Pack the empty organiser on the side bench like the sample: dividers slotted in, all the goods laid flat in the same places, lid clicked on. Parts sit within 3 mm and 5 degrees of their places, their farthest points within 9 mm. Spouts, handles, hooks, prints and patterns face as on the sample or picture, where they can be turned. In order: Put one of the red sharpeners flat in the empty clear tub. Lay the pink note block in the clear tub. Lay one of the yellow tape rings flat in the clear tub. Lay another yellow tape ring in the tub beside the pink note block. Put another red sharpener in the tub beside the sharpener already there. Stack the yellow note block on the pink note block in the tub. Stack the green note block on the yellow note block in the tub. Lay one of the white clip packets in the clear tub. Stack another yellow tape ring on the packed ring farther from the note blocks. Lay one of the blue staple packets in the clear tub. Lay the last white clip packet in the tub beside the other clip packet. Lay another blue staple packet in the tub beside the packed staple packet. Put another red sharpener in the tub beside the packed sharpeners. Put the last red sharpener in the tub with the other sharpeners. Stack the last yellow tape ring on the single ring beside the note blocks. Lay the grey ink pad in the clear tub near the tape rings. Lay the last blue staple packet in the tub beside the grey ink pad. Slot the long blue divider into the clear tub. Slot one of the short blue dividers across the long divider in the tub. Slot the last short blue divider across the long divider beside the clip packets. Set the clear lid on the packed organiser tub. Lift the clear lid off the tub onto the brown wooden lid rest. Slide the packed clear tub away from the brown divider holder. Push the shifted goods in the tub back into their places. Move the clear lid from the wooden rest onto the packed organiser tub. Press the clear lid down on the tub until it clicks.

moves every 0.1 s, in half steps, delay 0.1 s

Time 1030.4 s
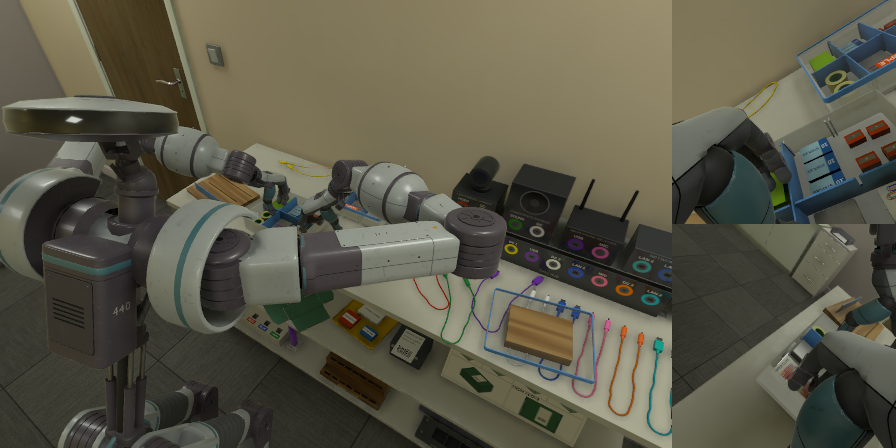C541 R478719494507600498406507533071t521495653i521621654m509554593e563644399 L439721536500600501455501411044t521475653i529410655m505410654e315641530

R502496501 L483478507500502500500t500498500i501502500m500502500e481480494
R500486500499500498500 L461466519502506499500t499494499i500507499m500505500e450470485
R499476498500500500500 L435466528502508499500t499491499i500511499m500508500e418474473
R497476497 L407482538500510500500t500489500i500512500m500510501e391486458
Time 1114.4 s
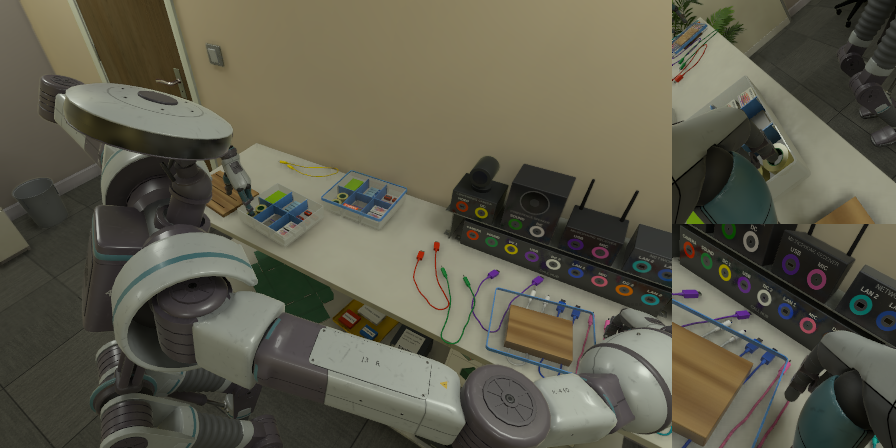C541 R652720385485599507537499593045t522513653i521603655m509555593e551651315 L402724549489599512430484570083t521513652i521372653m509446593e303614526

L517480520
L522486524
L522492524
L519494520
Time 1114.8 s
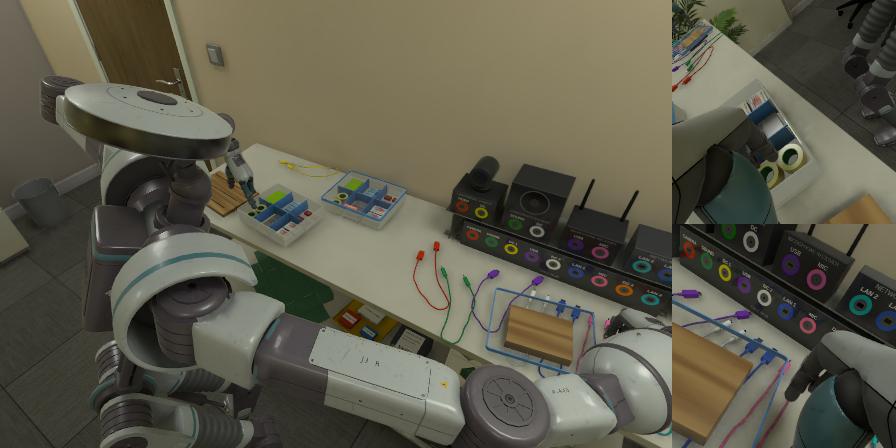C541 R652720385485599507537499593045t522513653i521603655m509555593e551651315 L405719552489599511430484570083t521513652i521372653m509446593e304615527

L511496512
hold
hold
L500500500
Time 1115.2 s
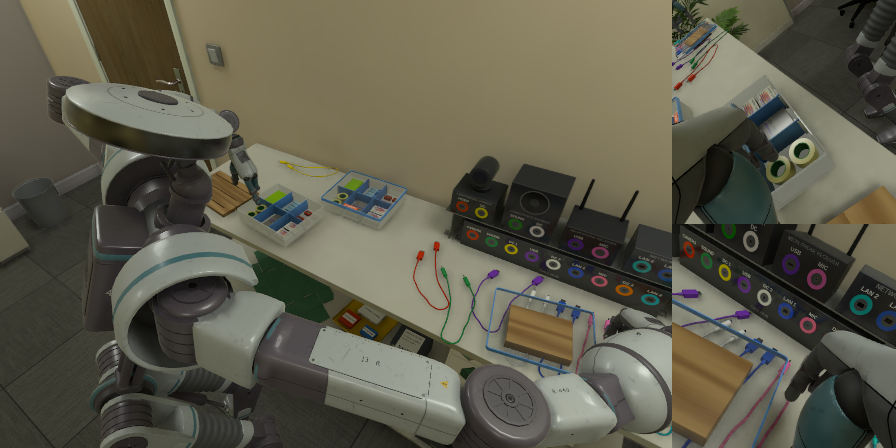C541 R652720385485599507537499593045t522513653i521603655m509555593e551651315 L408718555489599511430484570083t521513652i521372653m509446593e306616529

hold
hold
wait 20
R490482505 L501486502498492499500
R477464514500498500500t500498500i500502500 L502474507498480499500t500493502i500507502
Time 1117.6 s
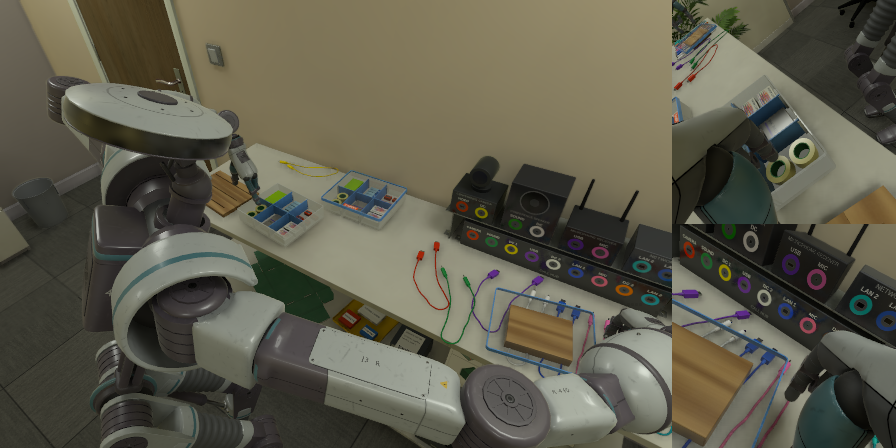C541 R652720385485599507537499593045t522513653i521603655m509555593e551651315 L408718555489599511430484570083t521513652i521372653m509446593e306616529

R447464530499494498500t500494500i500505500 L502476515499456498500t500492502i500508502
R415478545499490498500t500492500i500507500 L500490521499434496500t500487503i500513503m500500498e473482465
R393490557498488499500t500494500i500506500e478484441 L501496523497424495500t500497500i500502500m500500501
R386498563500486500500e478484449 L503498524498424493500t500495501i500505501m500500499
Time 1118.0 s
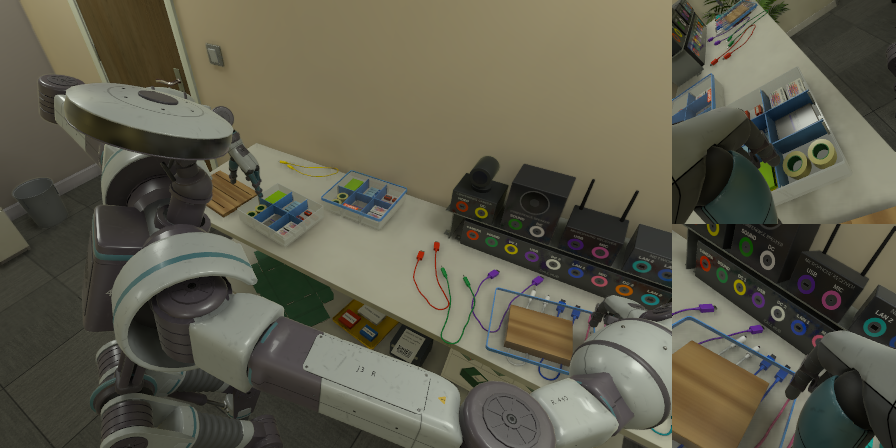C541 R641714391487599505533500594052t522508653i521607655m509555593e548647305 L409714558488599506412486546071t521505654i521380655m509446592e302613525

R386500565501486498500e481488459 L506500523500430494500t500490501i500510501m500500496
R384502565500486500500e485492468 L504500520502440494500t500502500i500498500m500500501
R384500565500488500500e490490478 L502500513503458497500t500499500i500501500m500500499
R382502564498488499500 L500500506503474497500t500508498i500491498m500500503
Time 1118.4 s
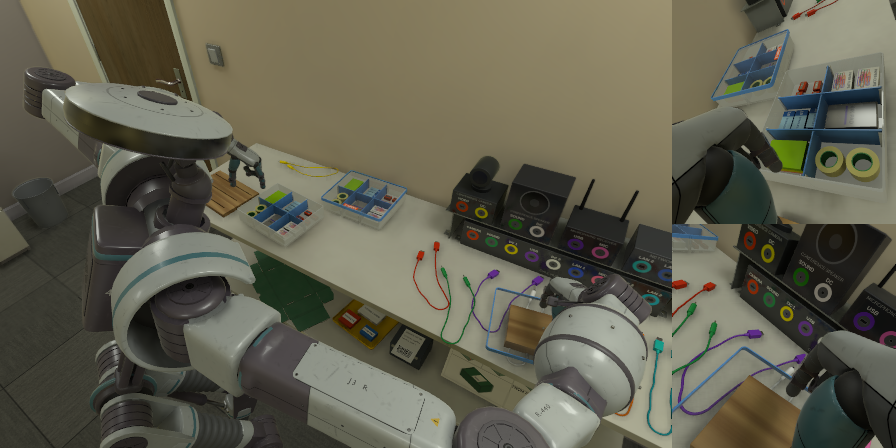C541 R617714404488599503524500597057t521505653i521611655m509555593e544644296 L409714563490600499401490497060t521497655i521388656m509446590e300605519

R384500565498486499500 L501500502501488498500
R383500567500486500500
R383500567500486500500e504496507 L499502502
R384500565500486500500e508492515
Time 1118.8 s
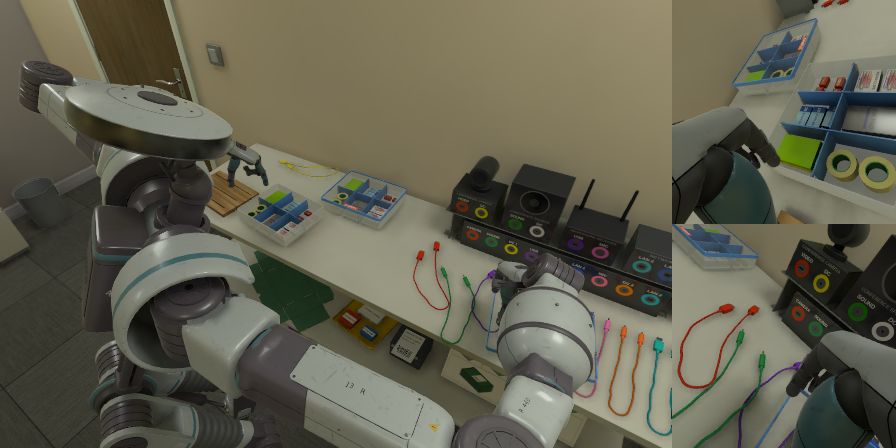C541 R592714418489599500515501599057t521505653i521611655m509555593e543643294 L409714563491600499402491485071t521504653i521379655m509446593e301602519

R384500565501486498500e512494522 L500500500
R384504565499488498500e516496530
R384500565500488500500e517496532
R384498565500486500500e520500544
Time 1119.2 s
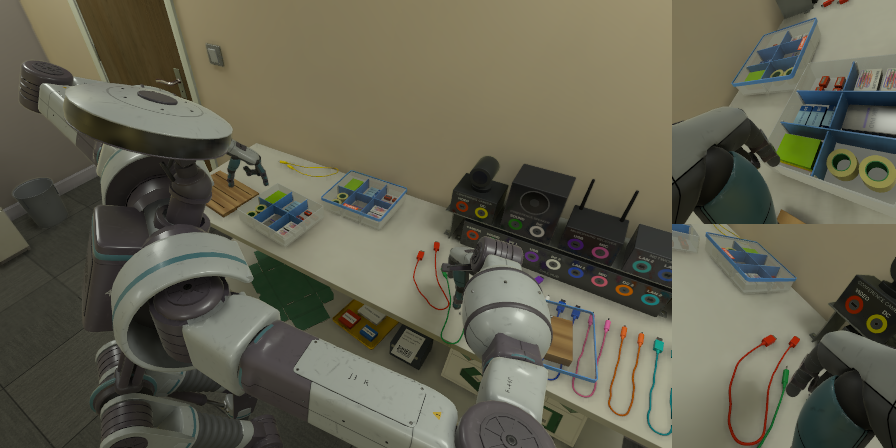C541 R566714431491600498505502600057t521505653i521611655m509555593e545641298 L409714564491600499402491485072t521505653i521379654m509446593e301602519

R384500565499486498500e523498549
R384500565499486498500e525500562
R382500564500488500500e524502564
R382500564500488500500e525504577
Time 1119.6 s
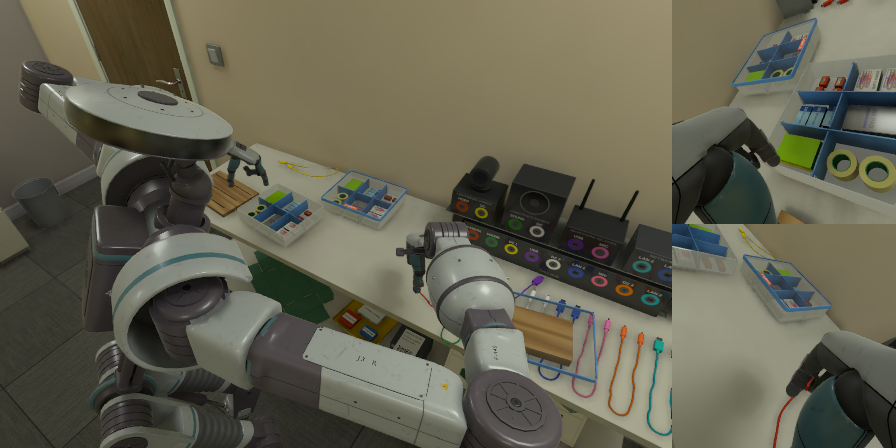C541 R542714445494600496495503600057t521505653i521611655m509555593e550641309 L409714564491600499402491485072t521505653i521379654m509446593e301602519

R384500565501486498500e524506585
R384500565501486498500e522508592
R382500564501488498500e519510600
R382500564501488498500e515512609
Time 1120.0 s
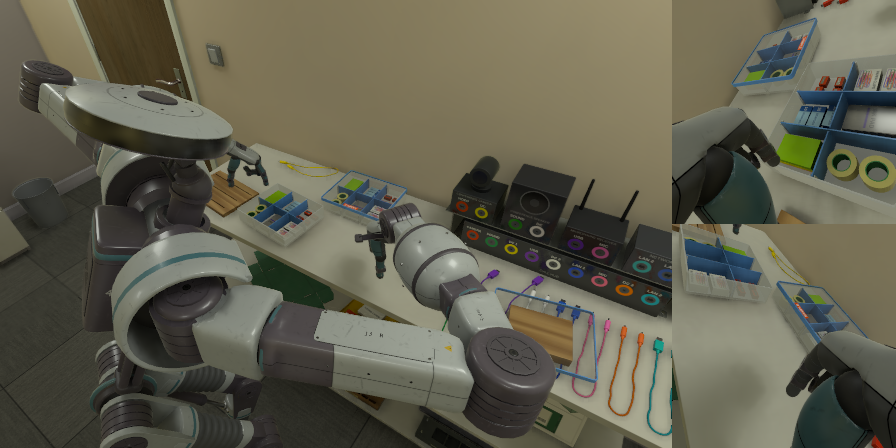C541 R516714459495600495486504599057t521505653i521611655m509555593e555642327 L409714564491600499402491485072t521505653i521379654m509446593e301602519

R383500562501486498500e509516614
R384498565501486498500e505510619
R383502562501486498500
R382500564501488498500
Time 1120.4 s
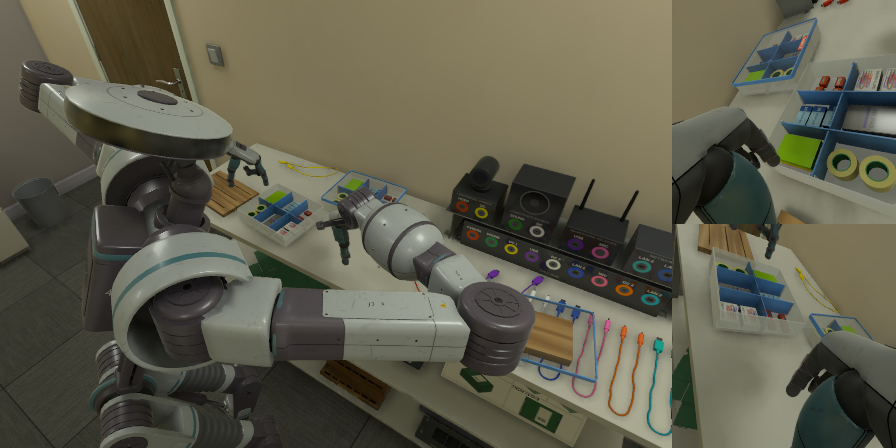C541 R491714472498600494476505597057t521505653i521611655m509555593e558644353 L409714564491600499402491485072t521505653i521379654m509446593e301602519

R383500562501488498500e480514632
R385500561501488498500e472508632
R395500556501488498500
R412500548501490498500
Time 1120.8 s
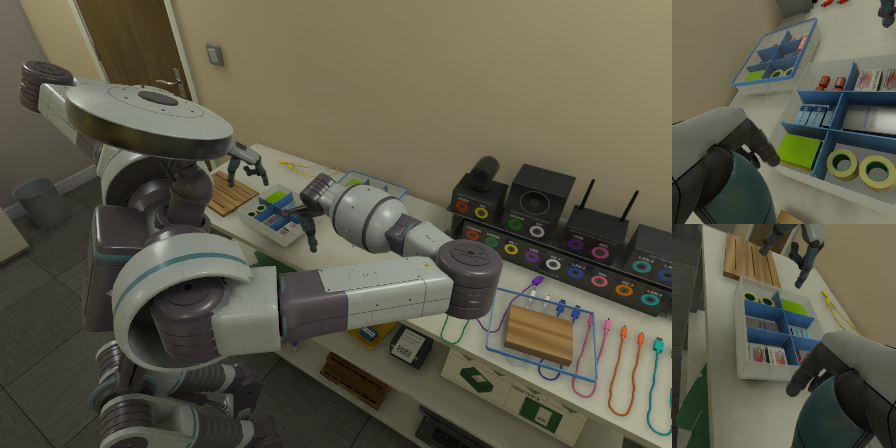C541 R466714486500600494468506594057t521505653i521611655m509555593e554647381 L409714564491600499402491485072t521505653i521379654m509446593e301602519

R438498533502492499500
R463498520
R483500507
hold
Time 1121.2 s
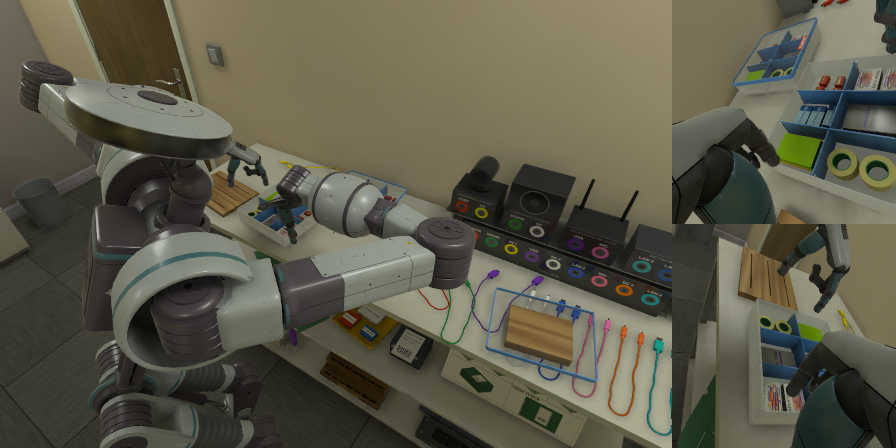C541 R452714494502600494463506593057t521505653i521611655m509555593e548649398 L409714564491600499402491485072t521505653i521379654m509446593e301602519

hold
R500500500500498500500
R500500500
hold
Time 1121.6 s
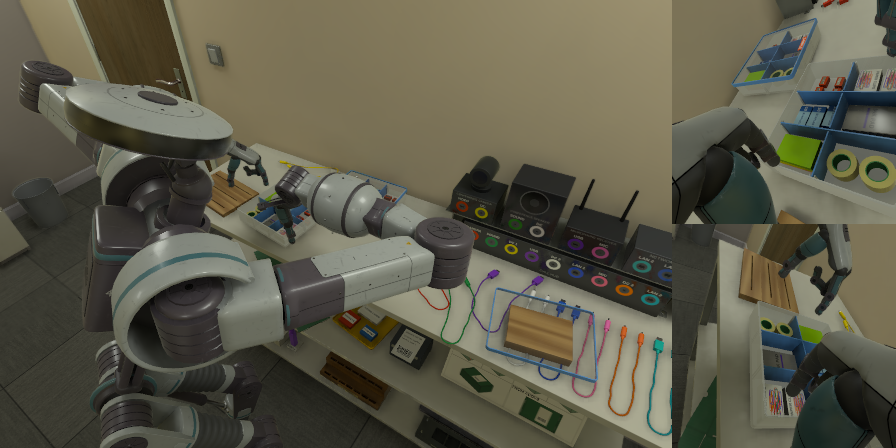C541 R451714494502600495462506592057t521505653i521611655m509555593e548649398 L409714564491600499402491485072t521505653i521379654m509446593e301602519

hold
hold
R501500498
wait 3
R500502500 L500504500
R500506500 L500510500
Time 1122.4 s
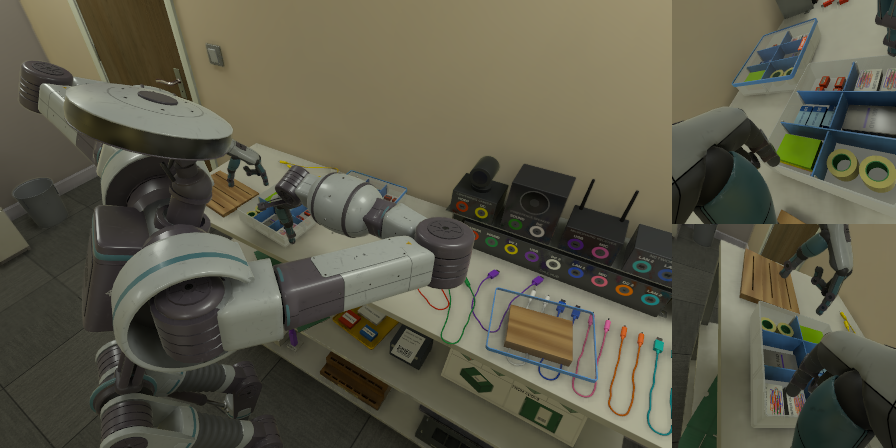C541 R452714494502600495462506592057t521505653i521611655m509555593e548649398 L409714564491600499402491485072t521505653i521379654m509446593e301602518

R500514500 L498516499
R500520500 L498520499502500501500
R500526500e498512499 L501518498
R500528500500502500500e498512499 L501514498
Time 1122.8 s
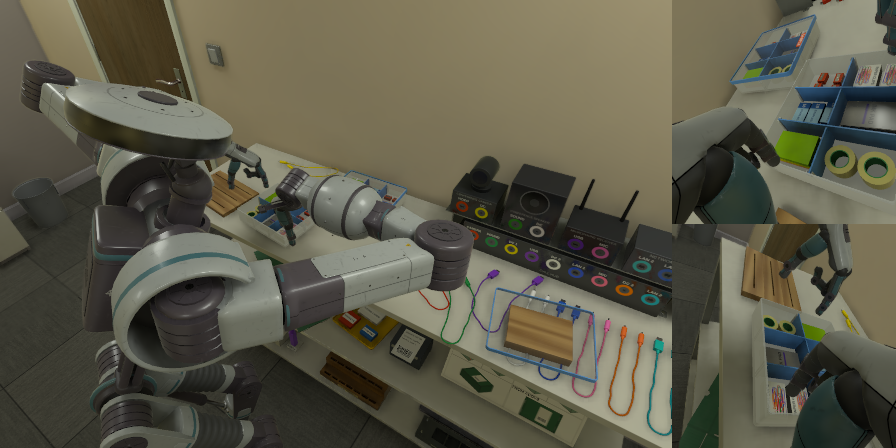C541 R451717494502600494462506592057t521505653i521611655m509555593e548651398 L409717564491600499402491485072t521505653i521379654m509446593e301602520

R500528500 L500510500
R500524500 L498510499
R500516500 L498510499
R502508501
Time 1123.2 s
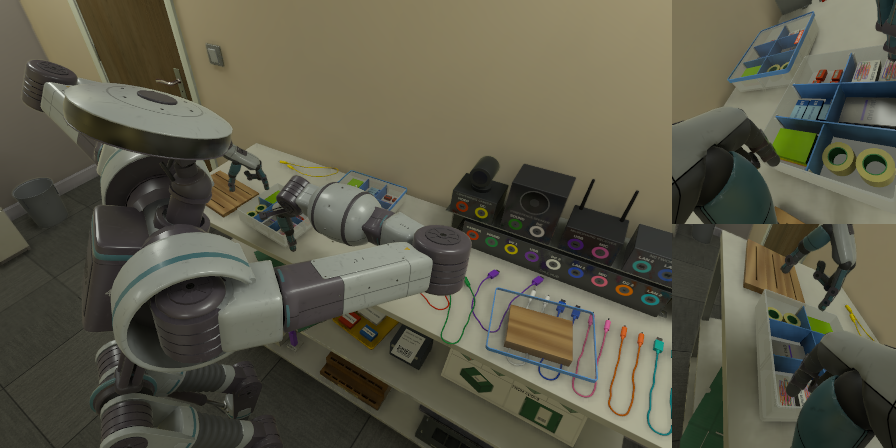C541 R451723494502600494462506593057t521505653i521611655m509555593e547654398 L409719563492600500401492485072t521505653i521379654m509446593e302603520

R501504502 L499510502
R501502502 Li501502500
Li501502501
hold
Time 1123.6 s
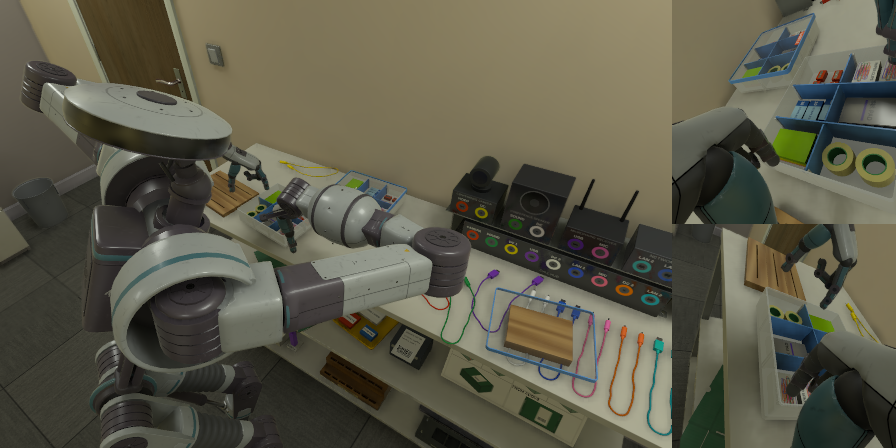C541 R452724493502600494463506593057t521505653i521611655m509555593e547655397 L409719563493600500401493485072t521505653i521379654m509446593e301603520

hold
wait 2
R501502504
Li501501500
hold
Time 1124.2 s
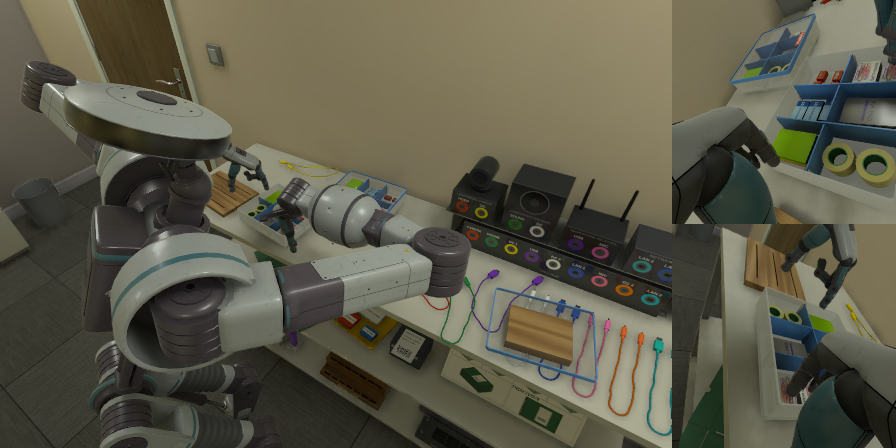C541 R452724494502600495463506593057t521505653i521611655m509555593e547655397 L409719563493600501401494485072t521505653i521379655m509446593e301603520

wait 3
R500502500
R500506500
R501508502
R501510502
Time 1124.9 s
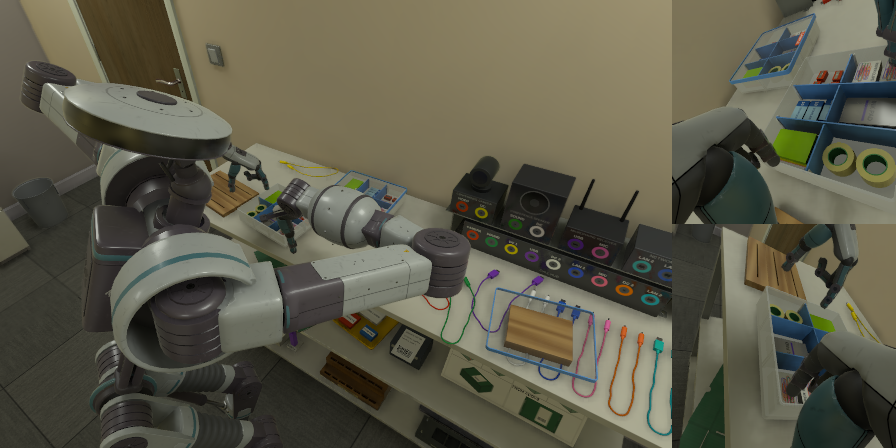C541 R451725494502600495462506593057t521505653i521611655m509555593e547656397 L409719563493600501401494485072t521505653i521379654m509446593e301603520

R499510502
hold
R500504500
hold
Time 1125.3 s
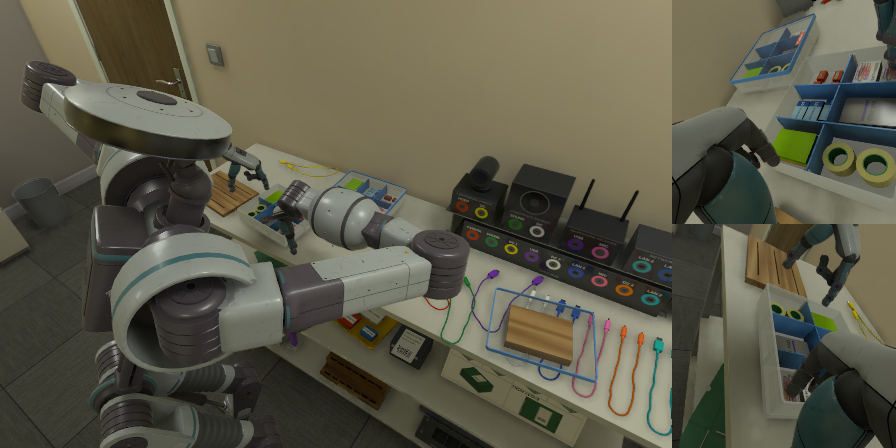C541 R451726494502600495463506593057t521505653i521611655m509555593e547657397 L409719563493600501401494485072t521505653i521379654m509446593e301603520

Li501502501
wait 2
Ri501499500
R499502504
hold
R498502506
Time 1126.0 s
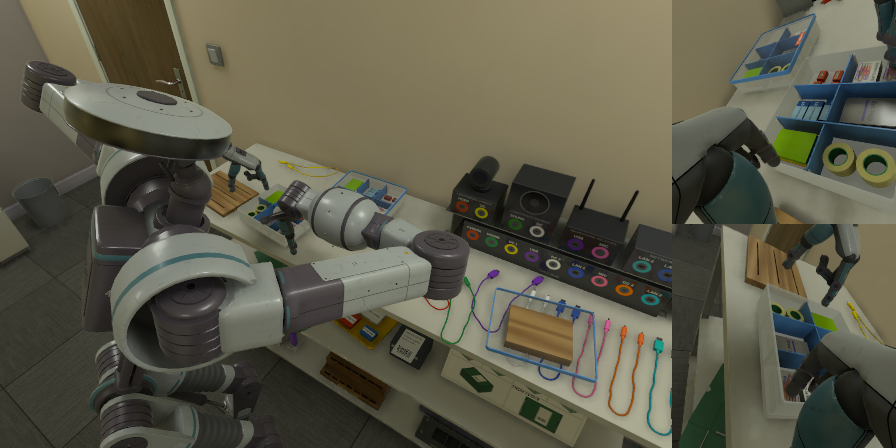C541 R451726494502600495463505593057t521505653i521610655m509555593e547657397 L409719563493600501401494485072t521505653i521379655m509446593e301603520

R496502507
R496504507 Li501501500
R496504505
R496504505i500501500
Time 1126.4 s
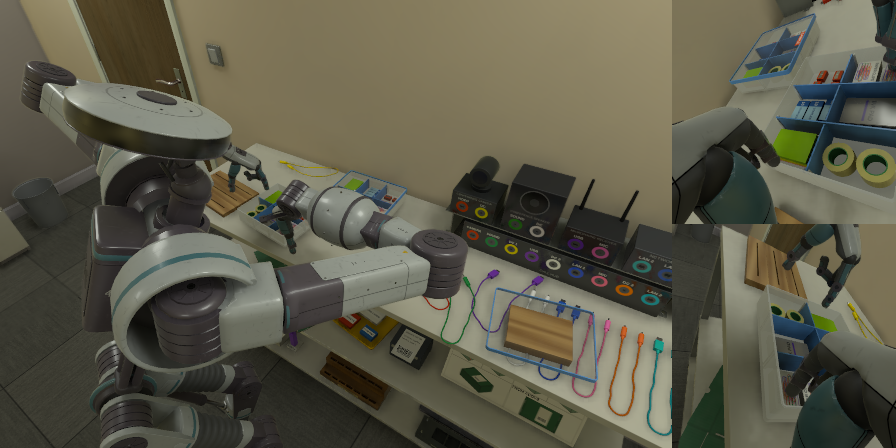C541 R451726495502600495463505593056t521505653i522610655m509555593e546657398 L409719563493600501401493485072t521505653i521379655m509446593e301603520

hold
R499502504
hold
R501496502 Li501502500
R501484502
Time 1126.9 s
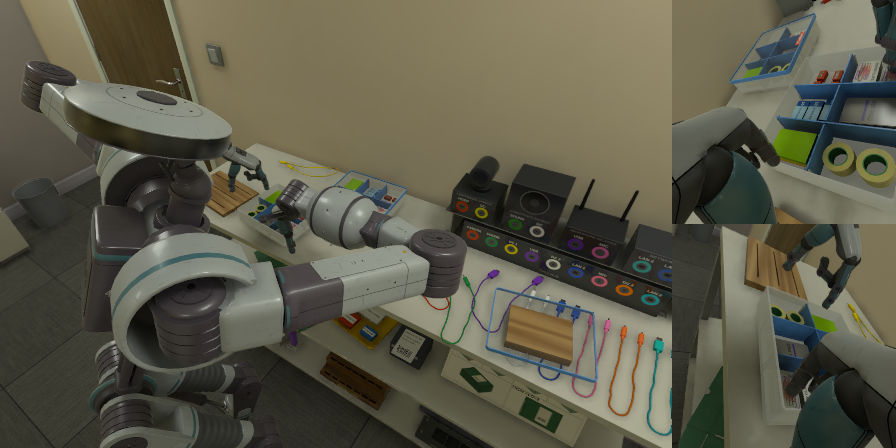C541 R450726495502600495463505593057t521505653i522610655m509555593e546658399 L409719563493600501401493485072t521505653i521379655m509446593e301603520

R499472502
R499462502e505468506
R501458502
R506462506500504500500 Li501502501
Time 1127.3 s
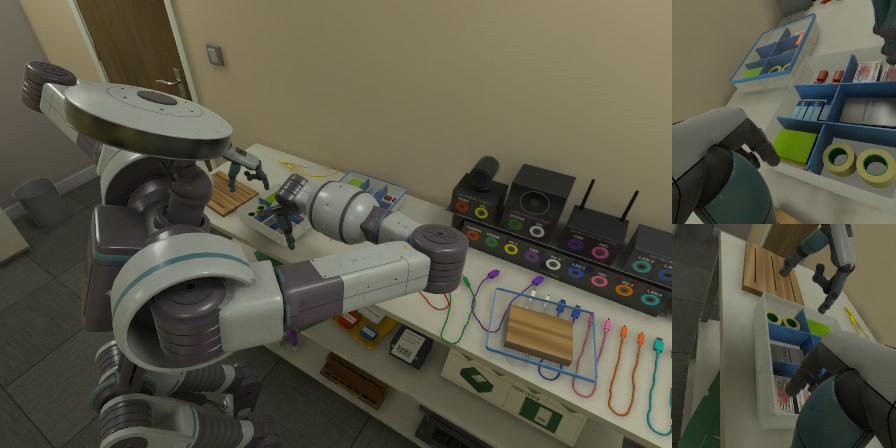C541 R450721496502600495463506593057t521505653i522611655m509555593e547654400 L409719563493600501401493485072t521505653i521379654m509446593e301603520

R515470513500510500500
R525484522498518499500 Li501503501
R531496528498522499500
R524500524500518500500
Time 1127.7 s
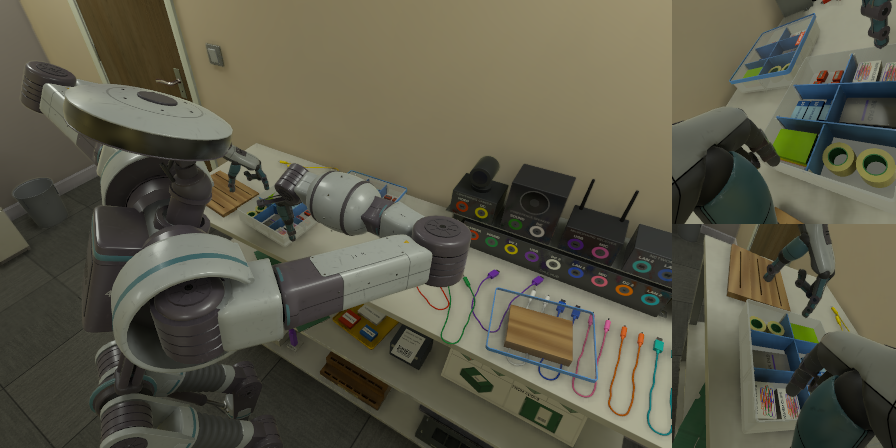C541 R453714498502600494469506595057t521505653i522611655m509555593e547650400 L409719563493600501401493485072t521505653i521379654m509446593e301603520

R516500515500512500500
R508500509500506500500
R503502503 Li501502501
hold
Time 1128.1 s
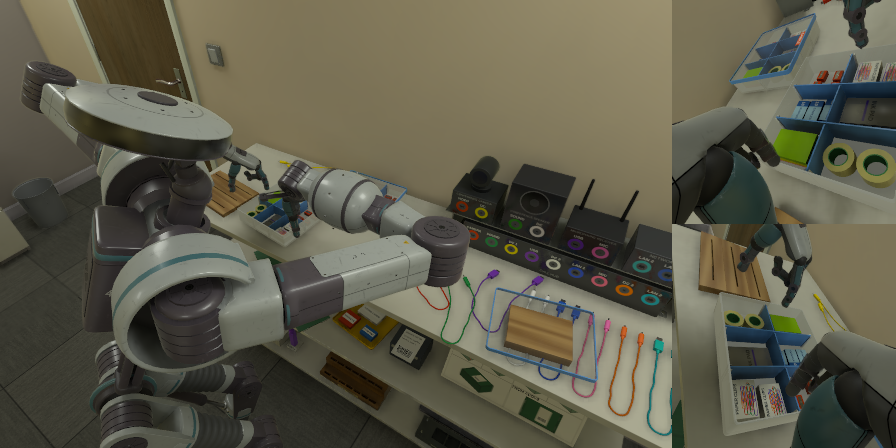C541 R457714501501600494479506598057t521505653i522611655m509555593e547651401 L409719563493600501401494485072t521505653i521379654m509446593e301603520

hold
R499504502e500496500
R499508502e500498500
R499516502e500506500
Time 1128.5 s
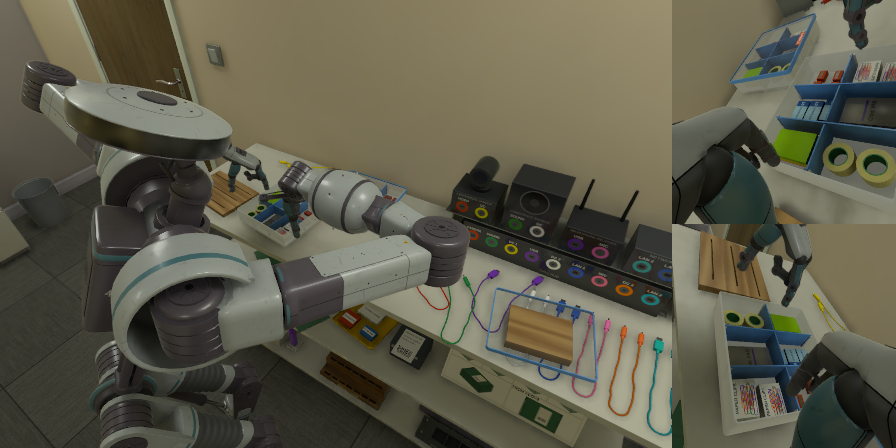C541 R457715501501600494479506598057t521505653i522611655m509555593e547650401 L409719563493600501401493485072t521505653i522379655m509446593e301603520

R500524500
R502530501
R502536501
R502536501
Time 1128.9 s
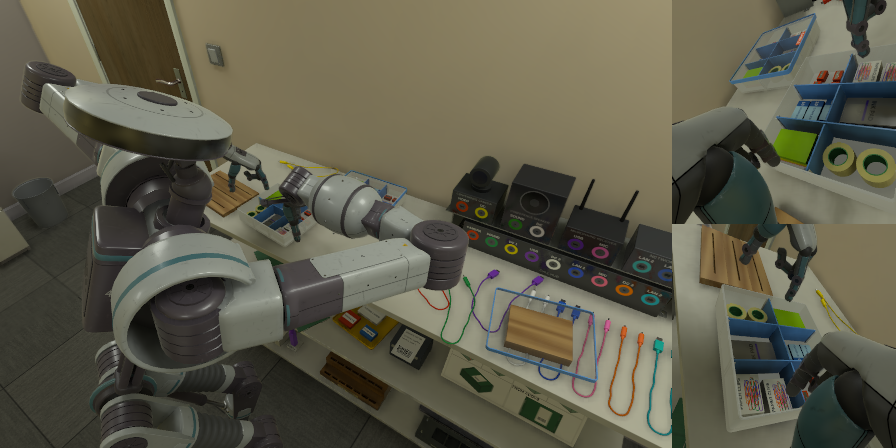C541 R457720501501600494479506598057t521505653i522611655m509555593e546653400 L409719563493600501401494485072t521505653i522379655m509446593e301603520

R501530502
R501520502
R499514502
R499508502
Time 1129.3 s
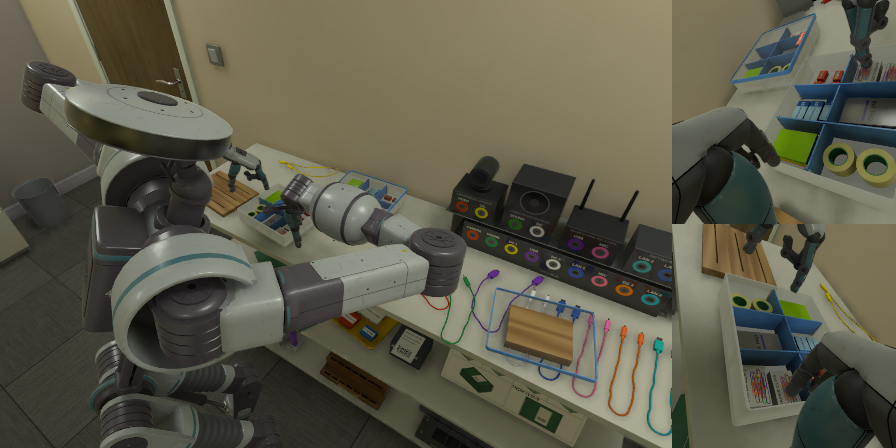C541 R457725501501600494479506598057t521505653i522611655m509555593e546658400 L409719563493600501401494485072t521505653i522379655m509446593e301603520

R499506502
hold
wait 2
R499502502
R497502503i499500500
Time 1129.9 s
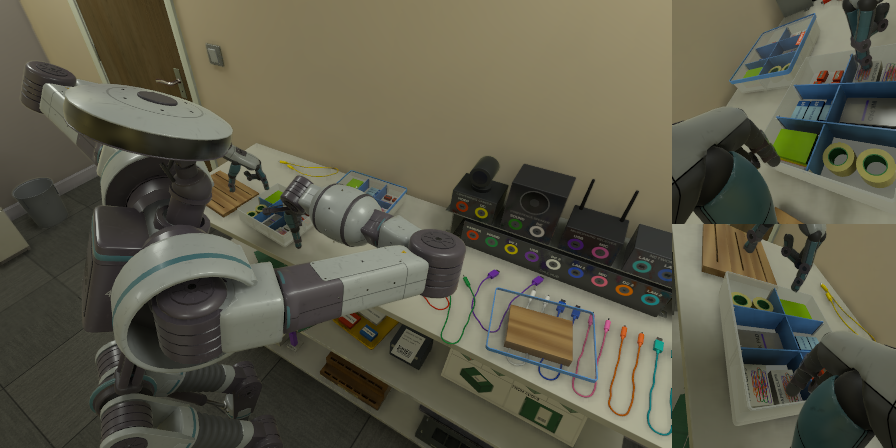C541 R457726501501600494479506598057t521505653i522611655m509555593e546658400 L409719563493600501401494485072t521505653i522379655m509446593e301603520

R496502505 Li500502500
R496504507
R494504506e497494510
R494504506
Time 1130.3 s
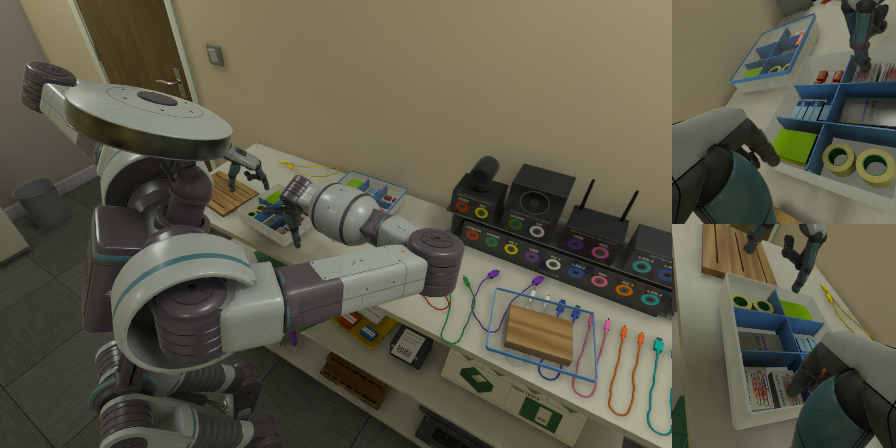C541 R456726502501600494479506598057t521505653i521610655m509555593e545659401 L409719563493600501401493485072t521505653i521379654m509446593e301603520

R494502505i501501500
R497502503
R497502503 Li501503501
R499500504
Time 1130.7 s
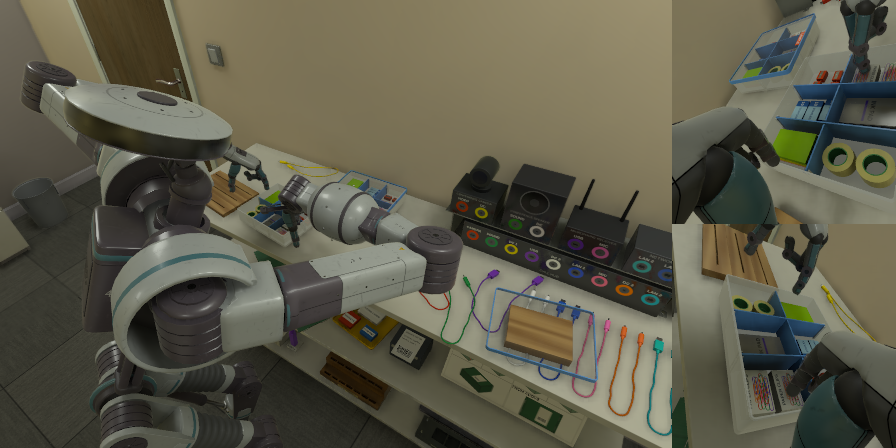C541 R455726503501600494479506598057t521505653i521611655m509555593e545658402 L409719563493600501401493485072t521505653i521379654m509446593e301603520

R499494502
R499480502
R499468502
R499458502
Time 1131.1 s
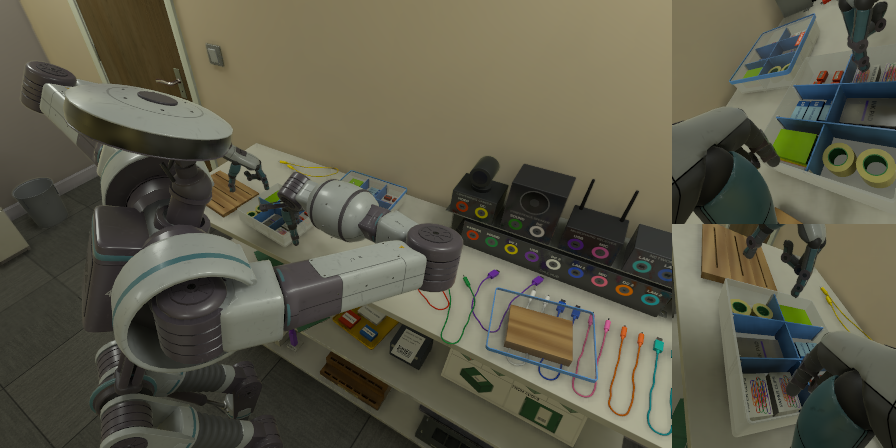C541 R455723503501600494479506598057t521505653i521611655m509555593e545657403 L409719563493600500401494485072t521505653i521379655m509446593e301603520

R503454503
R515462513500504500500
R525478522500508500500e501480502
R535492530500510500500e502486501 Li501503501
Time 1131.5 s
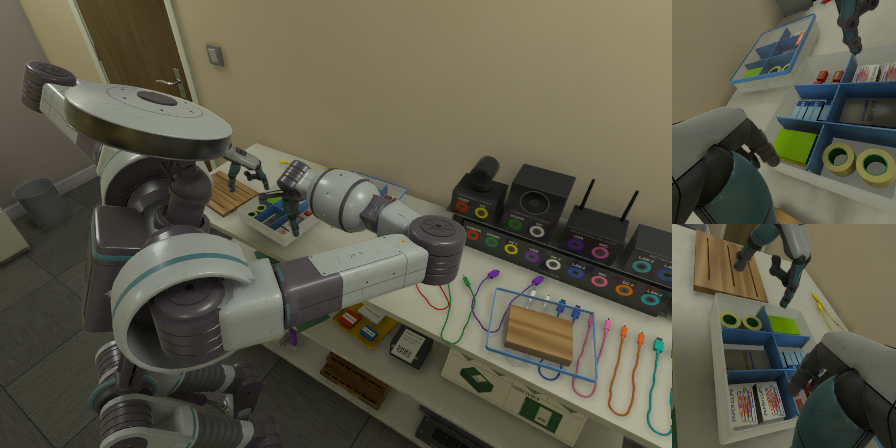C541 R457715505501600494481506598057t521505653i521611655m509555593e545652403 L409719563493600501401494485072t521505653i521379655m509446593e301603520

R541498536500512500500e499494502
R545502537500514500500e499500502
R543502536500512500500e499498504
R538502533500510500500
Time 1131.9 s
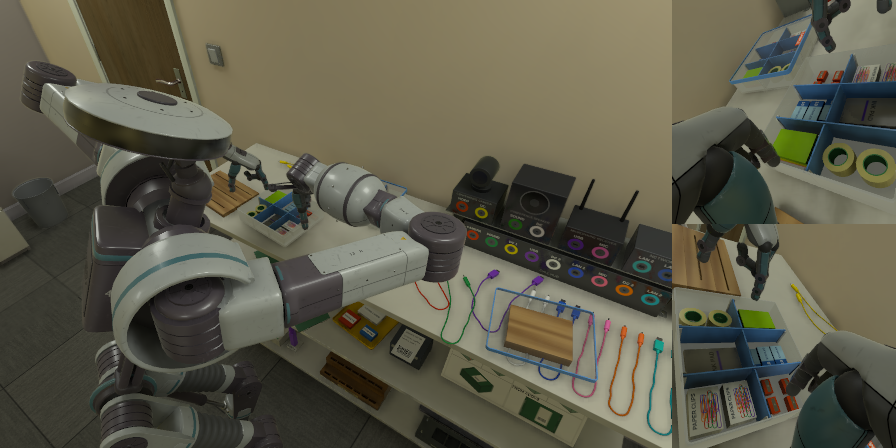C541 R466714512500600494490506599057t521505653i521611655m509555593e545650403 L409719563493600501401494485072t521505653i521379655m509446593e301603520

R533500529500510500500
R523500520
R513500512501504498500
R506500506
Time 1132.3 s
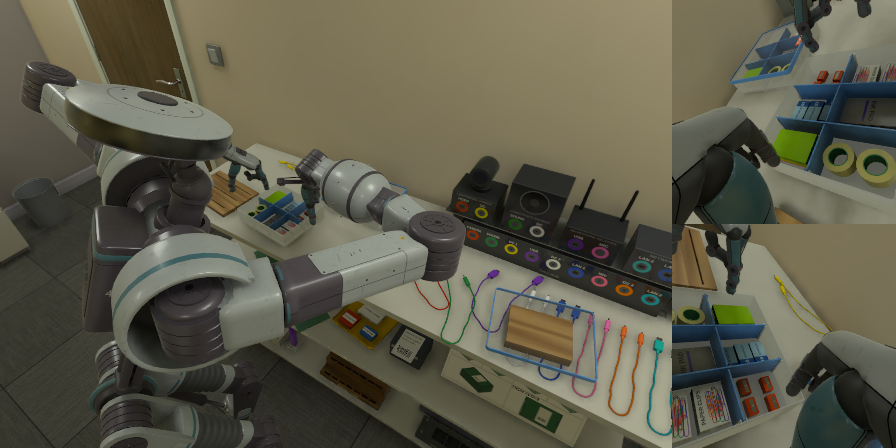C541 R472714517500600493495507600057t521505653i521611655m509555593e545650404 L409719563493600501401494485072t521505653i521380655m509446593e301603520

hold
hold
hold
R499506502
R499512502 Li501502500
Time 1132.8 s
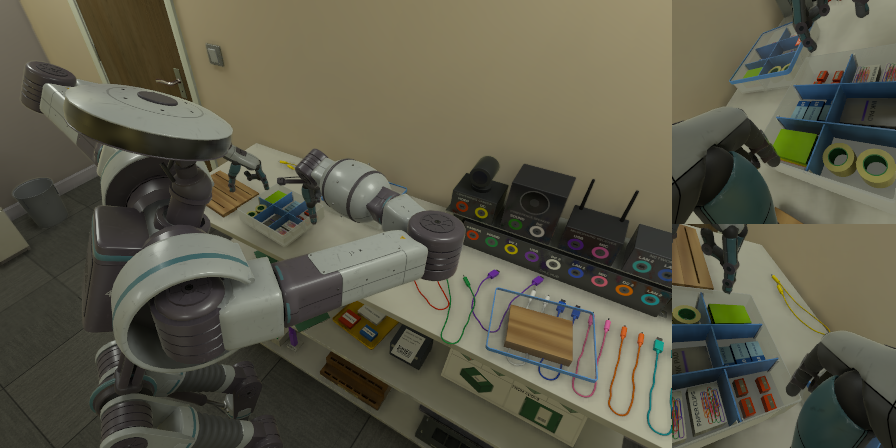C541 R472714517500600494496506600057t521505653i521611655m509555593e545650404 L409719563493600501401494485072t521505653i521380655m509446593e301603520

R499520502
R502526501
R502534501
R499540502e496520499
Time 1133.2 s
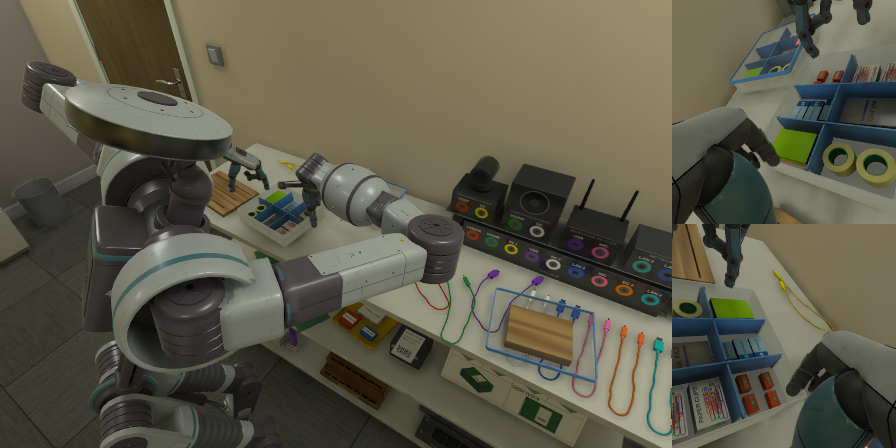C541 R472718517500600494496506600057t521505653i521611655m509555593e545652404 L409719563493600501401494485072t521505653i521379654m509446593e301603520

R499540502e496518499
R499536502e496518499
R500528500 Li501503501
R499516502
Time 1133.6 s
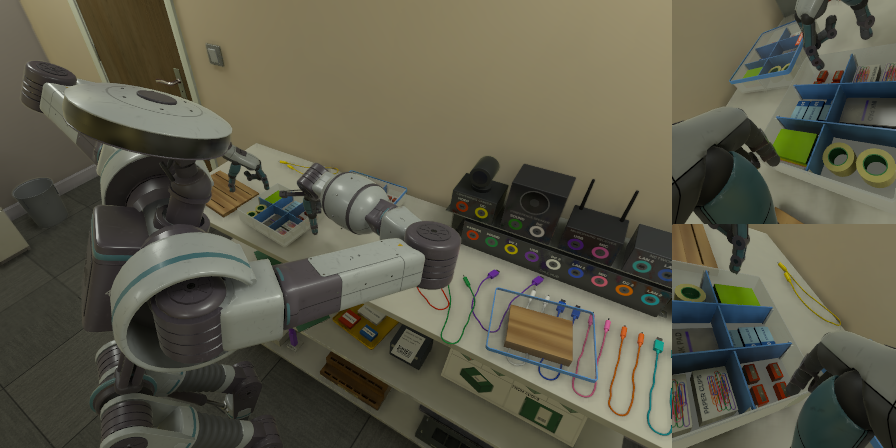C541 R472727517500600494496506600057t521505653i521611655m509555593e544657404 L409719563493600501401493485072t521505653i521379654m509446593e301603520

R501508502
R501506502
Li501503501
hold
R500502500i500499500
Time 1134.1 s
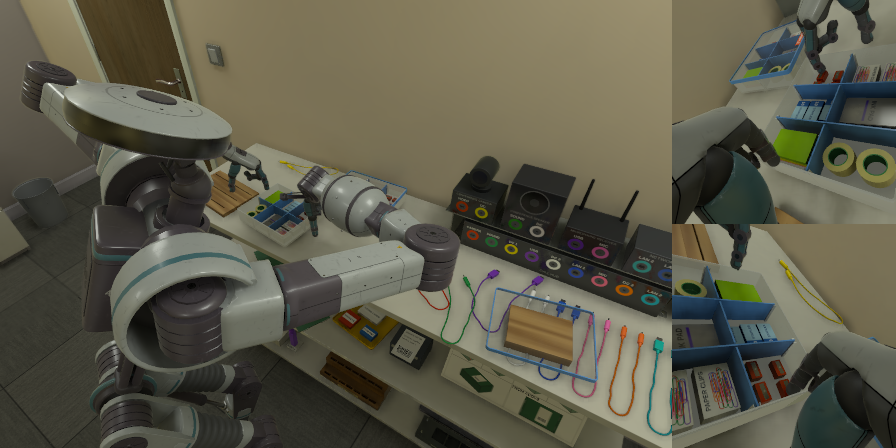C541 R472728518500600494496506600057t521505653i521611655m509555593e544658404 L409719563493600501401494485072t521505653i521379655m509446593e301603520

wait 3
R499502502
R499504504
hold
R496504505
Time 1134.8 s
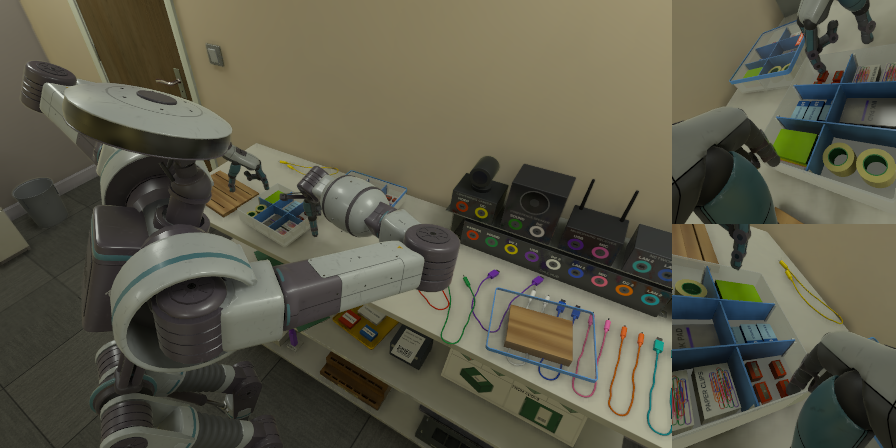C541 R472728518500600494496506600057t521505653i521610655m509555593e543658404 L409719563493600501401494485072t521505653i521379655m509446593e301603520

R496504505
hold
R499502502i500501500
R499496502 Li501503501
